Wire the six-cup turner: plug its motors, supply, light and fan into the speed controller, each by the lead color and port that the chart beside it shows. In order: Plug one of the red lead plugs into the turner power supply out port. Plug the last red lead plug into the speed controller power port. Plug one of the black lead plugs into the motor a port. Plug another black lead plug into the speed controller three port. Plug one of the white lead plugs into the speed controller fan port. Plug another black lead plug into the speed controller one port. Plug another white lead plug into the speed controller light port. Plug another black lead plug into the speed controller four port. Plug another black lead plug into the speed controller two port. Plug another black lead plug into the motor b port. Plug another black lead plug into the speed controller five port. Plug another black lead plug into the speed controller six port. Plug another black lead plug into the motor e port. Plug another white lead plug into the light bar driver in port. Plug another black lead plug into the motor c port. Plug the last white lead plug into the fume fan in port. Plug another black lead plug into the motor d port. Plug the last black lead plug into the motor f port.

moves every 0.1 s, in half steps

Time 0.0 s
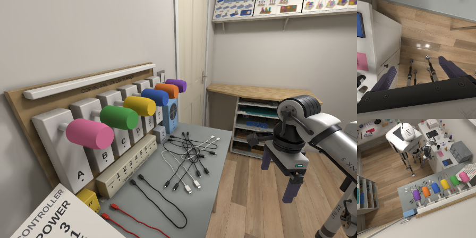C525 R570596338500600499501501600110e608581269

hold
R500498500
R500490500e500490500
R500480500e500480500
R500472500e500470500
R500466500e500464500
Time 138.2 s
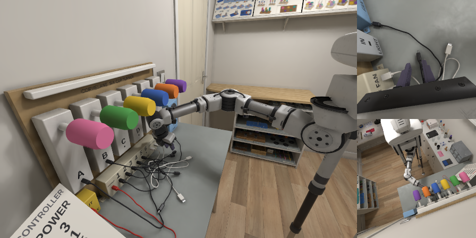C525 R488627430524590537583501444028e560562432

R512508508494502502496
R522516517490504507500
R524524520490502507500
R515528515493500505500
R508530509
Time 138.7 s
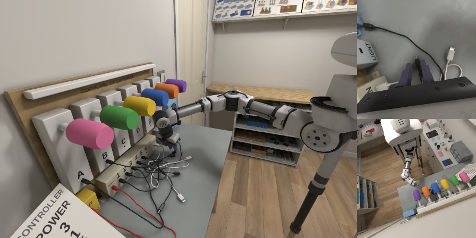C525 R492633433520593530582500443024e566565437

R504530505
R504522498
R501514497
hold
R499502498
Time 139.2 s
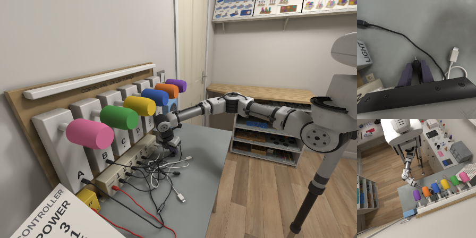C525 R493637433521593530582500443024e567568438

R499500498500502500476
hold
R500500500
hold
hold
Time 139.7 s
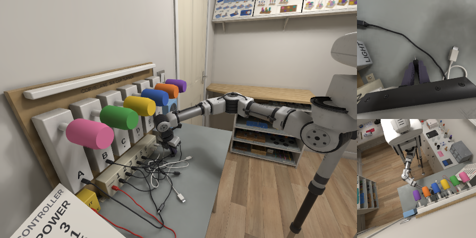C525 R493637433521593530582500442012e566568438

hold
hold
hold
R505490507503492497500
R510480513507482495500e509478505
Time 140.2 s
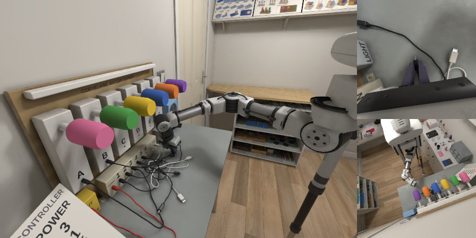C525 R493636434521592532584500446011e567568438

R512470517511472495500e511464506
R509466516513462494500
R504464514515452494500
R500466511515448494500
R495468504514446496500e524462509
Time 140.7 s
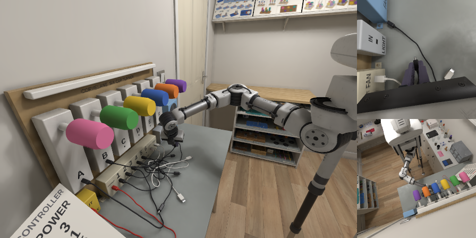C525 R495627437509586549598500483011e571559440

R492472501513446499500e526462511
R488476497509444501500e529468512
R483480492506444499500e532476513
R478480490504444500500e532480513
R477482486505444502500e532484513
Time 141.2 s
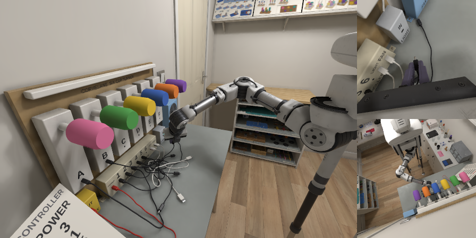C525 R490621435481583553594500533011e579551443

R473486483503444503500e532488513
R469490478503444501500e530496513
R464492476501444502500e522500510
R459498470500444500500e514504507
R453504466497444497500e504512505
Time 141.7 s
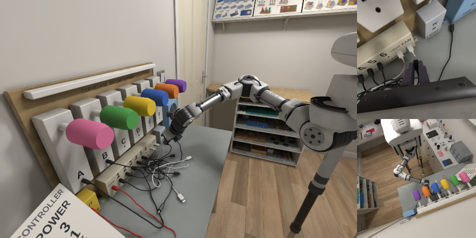C525 R482619430459582540569500572011e585549446

R447510464496448495500e491514499
R454512468495456493500
R463514475496466495500
R478508485497482497500
R493504494499494498500
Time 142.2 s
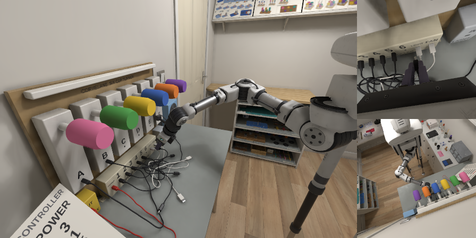C525 R472622422452585521540500592011e581554445

hold
hold
R491504495
R481510486
R473516479499500498500
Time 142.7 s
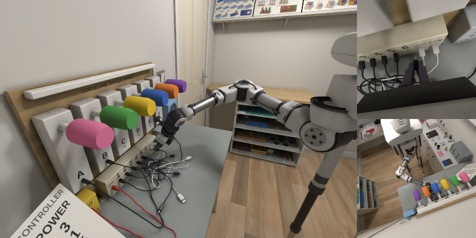C525 R469623421452585521540500592011e579555444

R469522478
R471524488e470512485
R477522497
R480512504
R483508507
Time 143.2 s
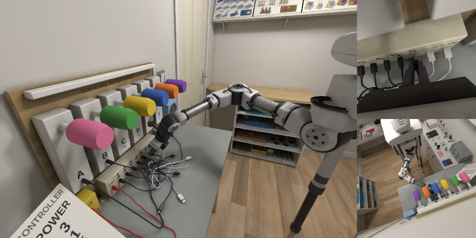C525 R463628419452586521540500592011e572558441

R483504507
R483500507
R482498508
R478502509
R478504509
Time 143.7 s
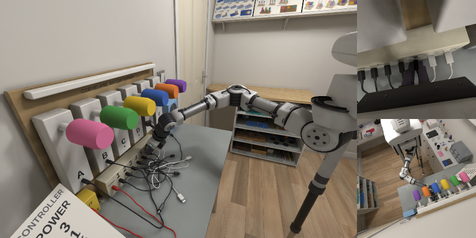C525 R460628420453586521540500592011e570559439

R480504509
R483504507
hold
hold
R493502503
R502502499e505490502
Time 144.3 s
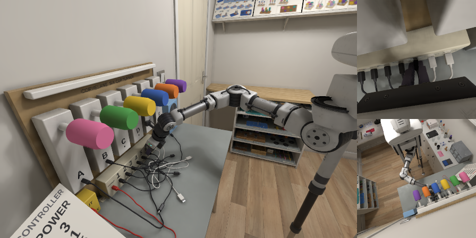C525 R459628420453586521540500592011e569560439

Re505492502
R502500499
hold
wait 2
R500500500499500498513
hold
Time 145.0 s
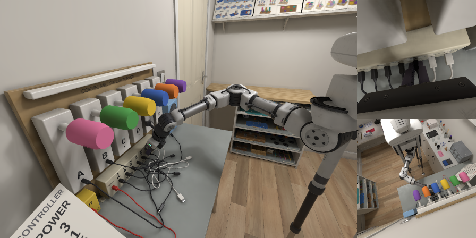C525 R459628420453586521540500592011e570559439

R500500500500500500500
hold
hold
hold
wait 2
R508488499502500506500
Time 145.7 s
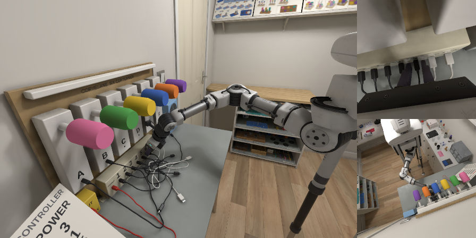C525 R460628420452585521540500592024e570559439

R518474497506502513500
R528464495509512516500
R533462495510524518503
R535468496509540516500e503474497
R535476496507550512500e483482486
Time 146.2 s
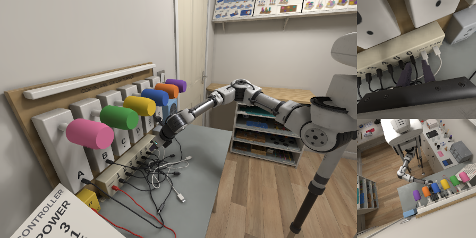C525 R467620420446577535555500584027e575553441

R533484497508556508500e466488476
R530492498503560503500e456492469
R527500502499562498500
R525506502496560495500
R525510502492560497500
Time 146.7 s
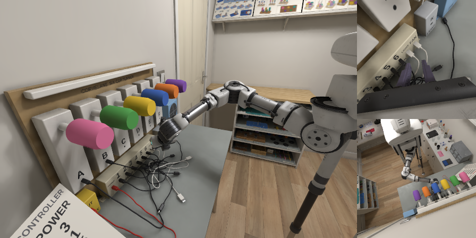C525 R475618420474575560592500539027e564553434

R525510502492560497500e461518471
R523510503492560497500e463516470
R522510501490560498500e469518474
R519514503489560500500e475512476
R517514504487558501500e477504477
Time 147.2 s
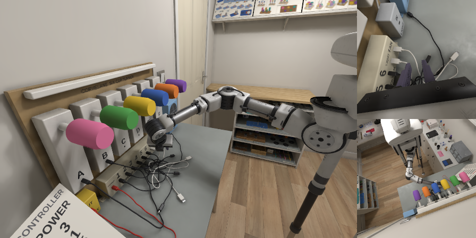C525 R481621421508581558599500485027e556558427

R513516505488558503500e480500478
R511518504486558504500e483500481
R511520504487558506500e488508488
R511518504488556507500
R509516505490546507500
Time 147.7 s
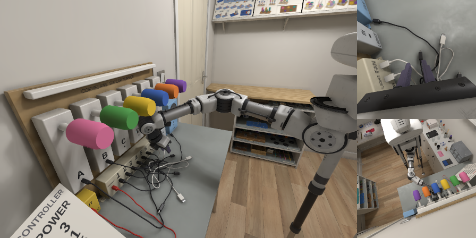C525 R484626422530588538578500438027e552560423

R506512504492536506500
R505508502495520504500
R503502501
hold
hold
hold
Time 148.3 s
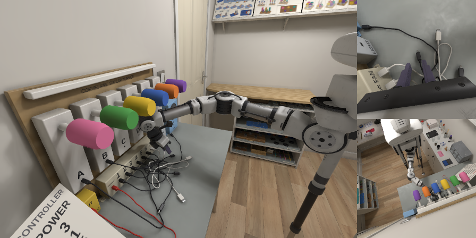C525 R484627422532589531570500428027e552563424

R511504506494496507497
R524510511487492514500
R530516513485492515500
R524520509488492512500
R514528507e525510522
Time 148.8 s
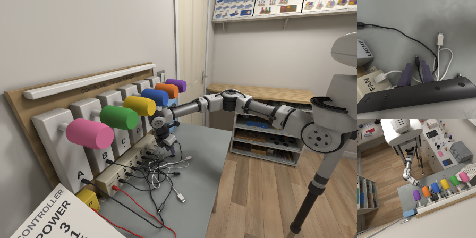C525 R489629424523594525573501432024e563563434

R507532506e510512509
R502528504e500510500
R498518501
R497508499498500501500
hold
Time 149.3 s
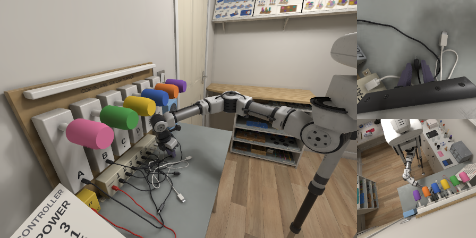C525 R490636425521595524574500433024e563566435

hold
R501500502500500500475
hold
R500500500
hold
hold
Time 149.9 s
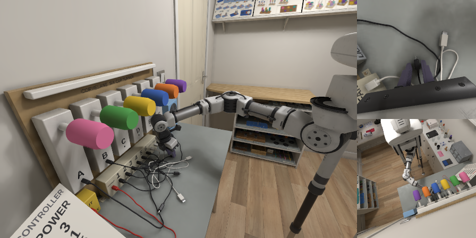C525 R490636425521595523574500433024e563566435

hold
hold
hold
hold
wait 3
R514496513501498497500
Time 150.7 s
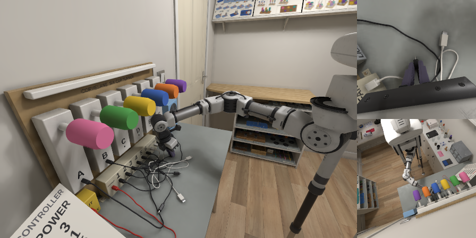C525 R490636425521595523574500433012e563566435

R530490530503496497500
R548482551507492495500
R556476565510484493500e548470532
R559472571514472492500e552462530
R552472567516464491500e555460527
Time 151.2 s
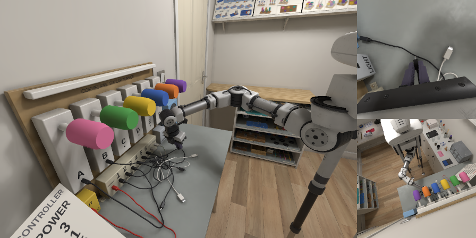C525 R502631438521592533582501443012e574560442

R539472555515456496500e555458522
R524472542517450499500
R511472526518446506500
R499472513515446511500
R492474506513448514500e558468514
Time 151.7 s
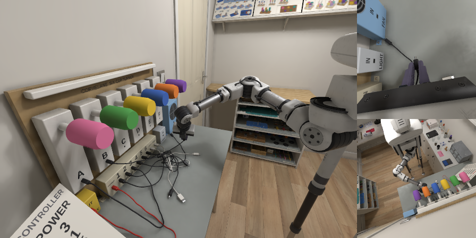C525 R507624447500586552599509486012e589550448

R486474502510450519500
R480476500506450524500
R475476498501450528500
R470476496498452531500e580510518
R469476494494452533500e578518514
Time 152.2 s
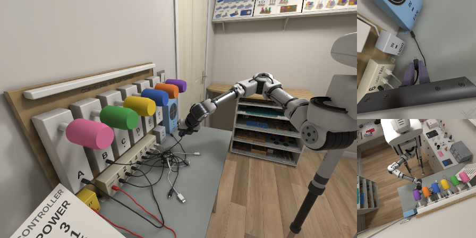C525 R502617447459579546591530530012e607548452

R466476491491454534500e578532514
R465478489484456535500e573544512
R460480489480456535500e560548509
R458478488477458534500e544538505
R460480487476462530500
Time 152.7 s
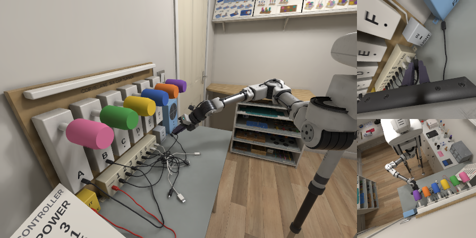C525 R493612444425565513560558555012e623557455

R460482487474466526500e505516502
R459482489473468524500e498556505
R456480493472470521500e487606506
R457482490473470518500e478638499
R460486489477472517500e461626491
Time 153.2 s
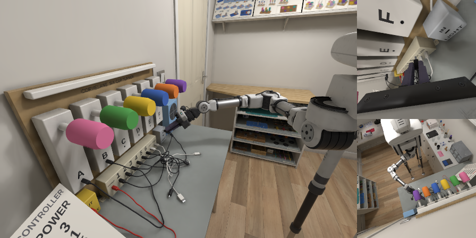C525 R482607441415548476531580551012e622576455

R467488488480476513500
R482492493488486507500
hold
hold
R500500500500500500500
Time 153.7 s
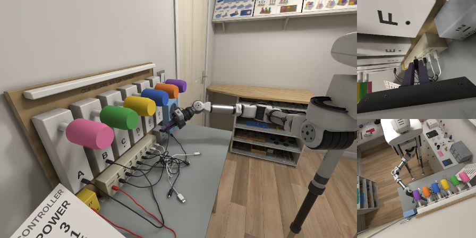C525 R478605440416539462520587546012e616589453

hold
hold
R495494498
R489488494
R483480492500498500500
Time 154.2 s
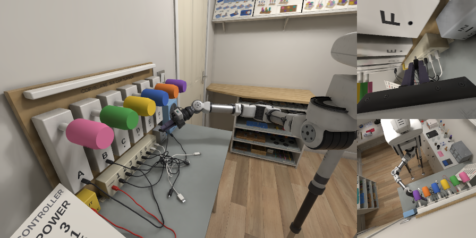C525 R477605439416539462520587546012e615589453

R480476489
R477474488
R478474490499500498500
R479478492
R481484495
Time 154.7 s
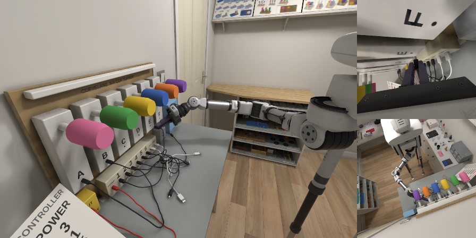C525 R471598436417540461520587546012e609584454

R481490502
R483496505e484496498
R485498506e484496498
R485500506e484498498
R482500508e481500497
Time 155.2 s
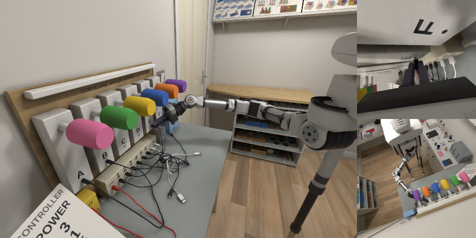C525 R467597437417540460520587546012e605583453

R480502509e483502496
R479502511e483502496
R483500507e486502497
R482500508e488498498
Re488500498
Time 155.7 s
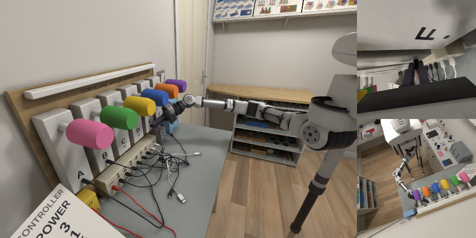C525 R466597438418541459521586546012e603583453

R482500508500504504500
hold
hold
R491500504
R500500500
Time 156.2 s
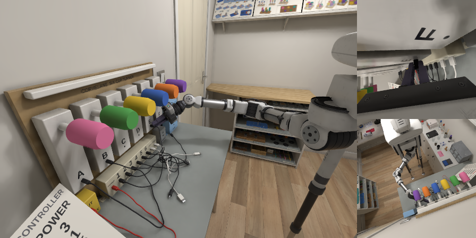C525 R466597438419541459520587546012e603584453

R502500499
hold
hold
R498500501500500500513
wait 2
R499500503
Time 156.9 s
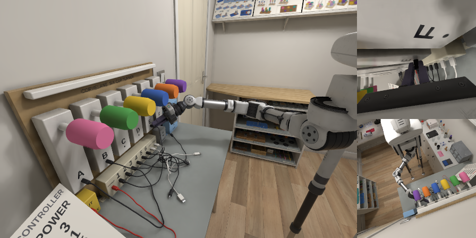C525 R466597438417540461520587546016e604584453

hold
hold
hold
hold
R515496504e517492504
R531492511
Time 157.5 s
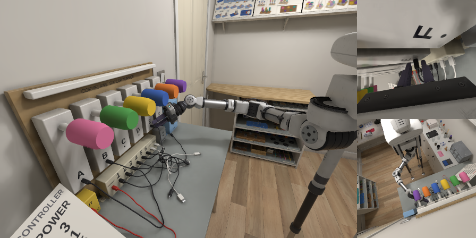C525 R468596438417540461520587546025e605584453

R547486519503504501500
R554488520506508498506
R560494518510518493500
R562502513515528489500
R558508508518534486500e561370500
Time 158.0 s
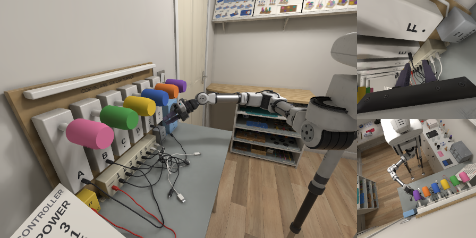C525 R483595443414547478532581549031e621573456

R552512504519536483500e541362489
R549516498518538481500e527404486
R553520497517542478500e513452490
R554520499518548475500
R550520494514550472500
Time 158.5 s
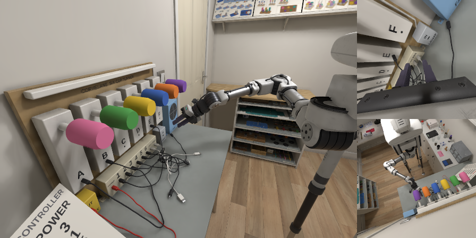C525 R497600442425563519564564543031e628551453

R545522487510552472500e447460492
R540526483507552471500e430452489
R539530479504552470500e415474491
R540532476501552467500e411504495
R539532475497552467500
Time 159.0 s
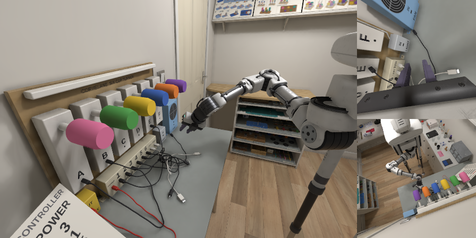C525 R507607438456576547589544513031e611544451

R537532475493552468500
R535532476490552472500
R529536477487552475500e426514484
R522538475484554478500e431510482
R519540474483554481500e440510482
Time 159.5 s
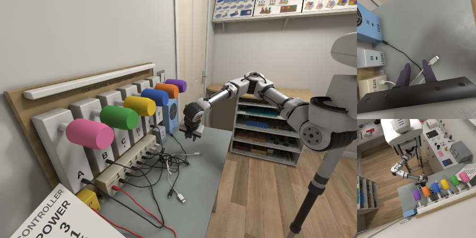C525 R516616432503587549590519461031e592546448

R518538475482554484500
R517538478481552486500
R516536480481548491500e478516494
R513530484484540494500e486498493
R508520488488530497500e492500497
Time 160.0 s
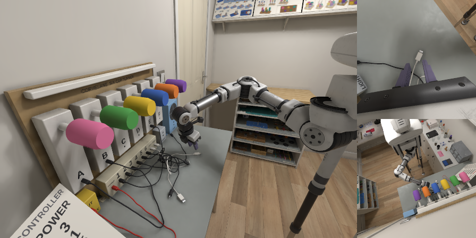C525 R519625426529592528566502425031e583551445

R504510494e498506501
hold
hold
R500500500500500500500
R500500500500500500508
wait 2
